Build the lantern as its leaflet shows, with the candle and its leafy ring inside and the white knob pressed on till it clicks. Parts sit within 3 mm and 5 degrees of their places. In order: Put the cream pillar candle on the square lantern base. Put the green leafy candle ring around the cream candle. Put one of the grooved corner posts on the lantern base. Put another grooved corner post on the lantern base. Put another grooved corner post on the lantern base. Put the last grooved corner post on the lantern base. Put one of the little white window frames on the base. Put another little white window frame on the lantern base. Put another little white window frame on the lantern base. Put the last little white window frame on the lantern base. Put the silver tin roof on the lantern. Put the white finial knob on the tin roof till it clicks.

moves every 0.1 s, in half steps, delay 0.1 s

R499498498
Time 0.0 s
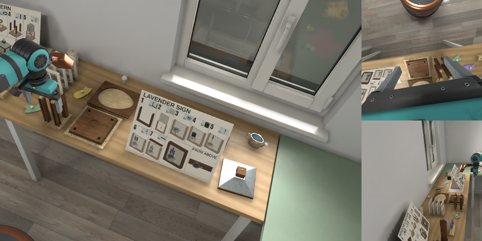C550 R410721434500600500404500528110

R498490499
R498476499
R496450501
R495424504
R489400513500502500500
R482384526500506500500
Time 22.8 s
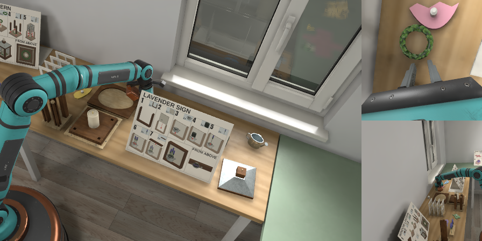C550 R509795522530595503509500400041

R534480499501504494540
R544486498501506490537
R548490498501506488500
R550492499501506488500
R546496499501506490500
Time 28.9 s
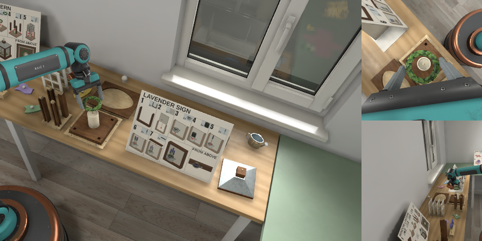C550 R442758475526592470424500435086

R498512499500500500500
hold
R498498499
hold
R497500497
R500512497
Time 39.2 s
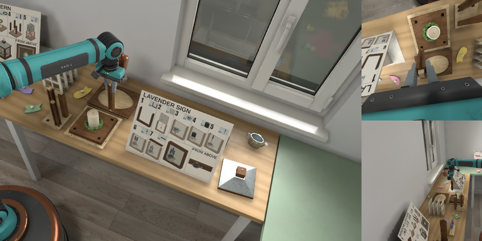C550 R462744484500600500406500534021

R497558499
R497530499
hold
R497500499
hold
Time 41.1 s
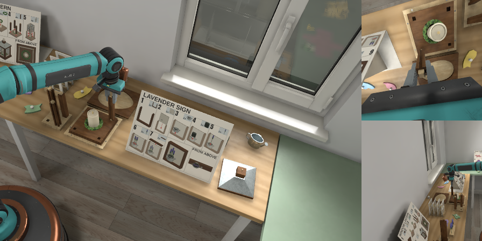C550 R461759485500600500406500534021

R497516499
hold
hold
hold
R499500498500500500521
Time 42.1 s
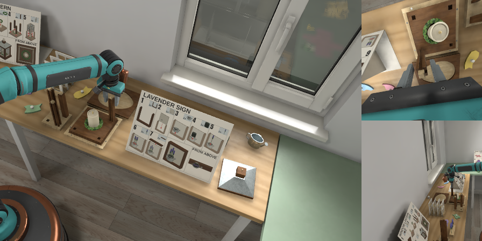C550 R461762485500600500406500534042

R499482498
R499464498
R497434499
R493414498
R476414498
R455430499
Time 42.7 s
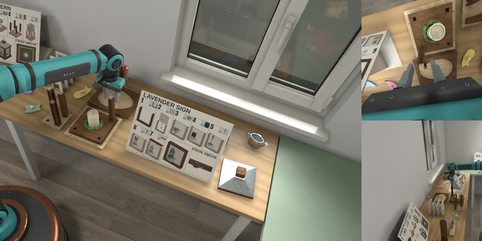C550 R461752485500600500406500534042

R419460499
R388482502
R365498502
R354502501
R349504501
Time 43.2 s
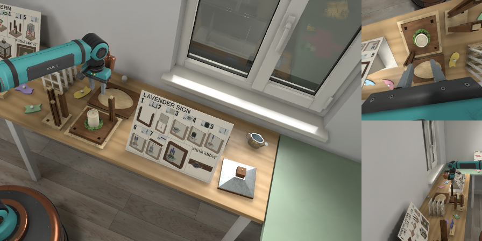C550 R441745485500600500406500534042

R349506501
R360506499
R377504500
R406502500
R436500499
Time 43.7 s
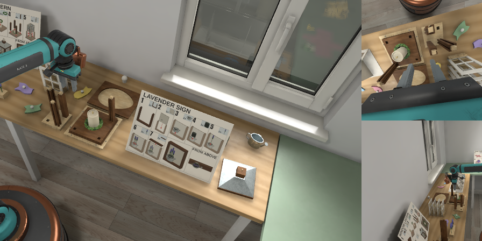C550 R414747485501600500406501534042

R466500499
hold
hold
hold
hold
hold
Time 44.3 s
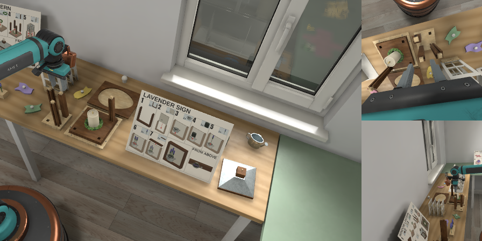C550 R406747486500600500406500534042

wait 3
R499514498
R499532498
R499548498
R499552498
R499554498
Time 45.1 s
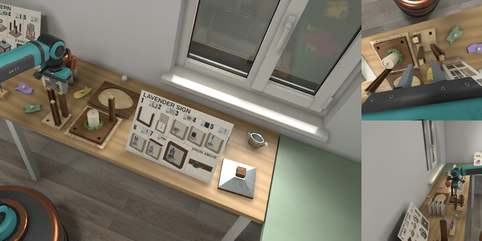C550 R406753486500600500406500534042

R499554498
R499550498
R499540498
R499526498
hold
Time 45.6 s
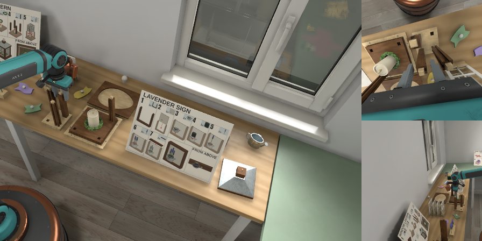C550 R406764486500600500406500534042

hold
hold
R499498498500500500460
R499498498500500500460
R499498498500500500468
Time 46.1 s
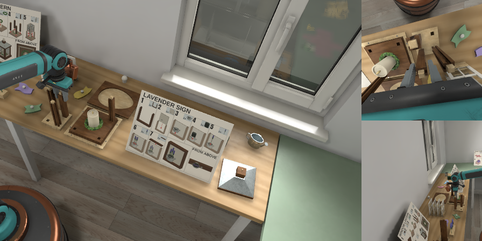C550 R406765485500600500406500534022

hold
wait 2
R499482498
R499464498
R497432499
R499406498
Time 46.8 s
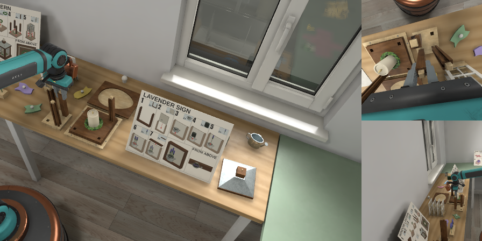C550 R406760485500600500406500534021

R501380497
R508364493
R527364480
R549376464
R578404445
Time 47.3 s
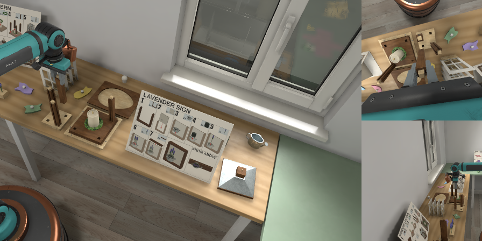C550 R408736484500600500406500534021

R600434428
R615464418
R622484414
R622500414
R618514415
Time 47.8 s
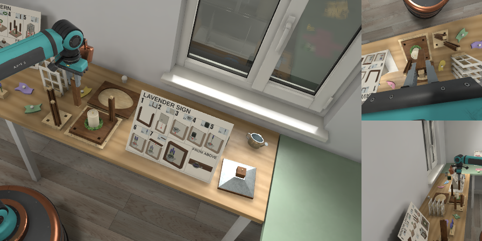C550 R430725469499600501406499534021

R602536428
R583560441
R555582459
R533594473
R516598486
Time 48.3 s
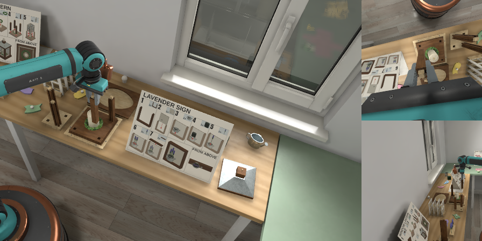C550 R449735456499600500406499534021

R506596494
R501578497
R497556499
R497528499
hold
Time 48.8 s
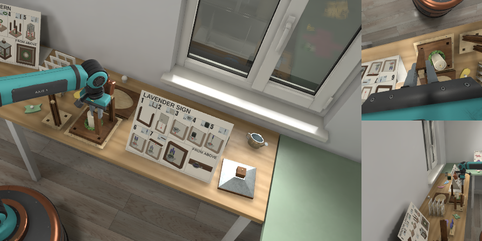C550 R451753455500600500406500534021

hold
R497498499
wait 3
R497510499
R497522499
R497530499
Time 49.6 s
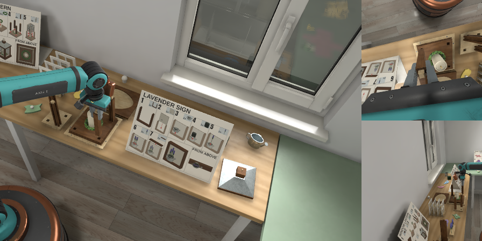C550 R451755455500600500406500534021

R497528499
R497522499
R497518499
R497516499
R497514499
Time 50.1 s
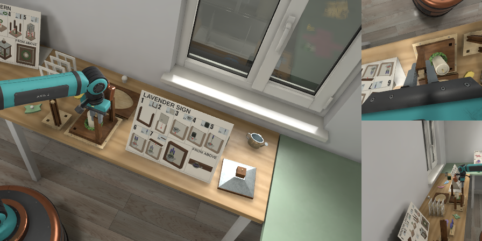C550 R451761455500600500406500534021

R497508499
hold
R497500499
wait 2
R497500499500500500521
hold
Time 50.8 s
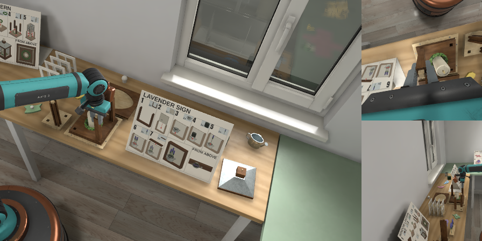C550 R451762455500600500406500534021

hold
hold
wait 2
R497484499
R497466499
R497436499
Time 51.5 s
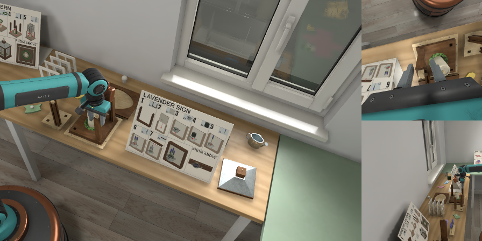C550 R451761455500600500406500534042

R496418499
R482414504
R463430509
R431456521
R403480531
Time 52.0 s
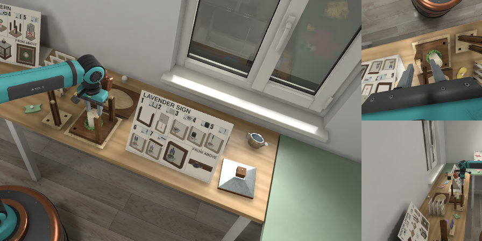C550 R447746456500600500406500534042

R378496539
R366502542
R361504544
R362504543
R373506541
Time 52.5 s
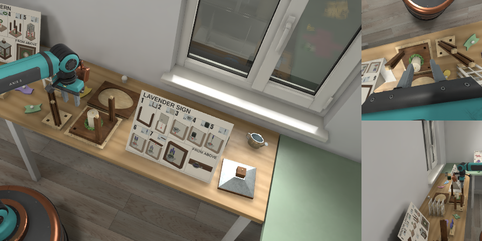C550 R418746466501600499406501534042

R389504535
R416504526
R442502516
R469500509
hold
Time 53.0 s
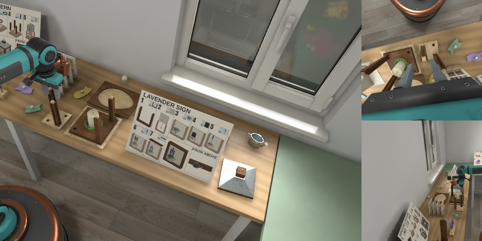C550 R401747471501600500406501534042

R496498499
hold
hold
R499510498
R499524498
R499542498
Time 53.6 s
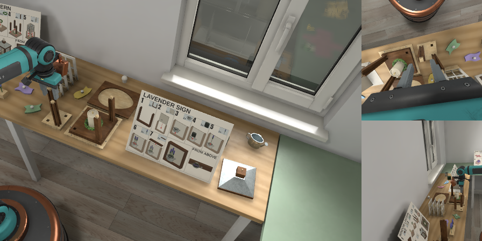C550 R401749472500600500406500534042

R499556498
R499564498
R499566498
R499554498
R499538498
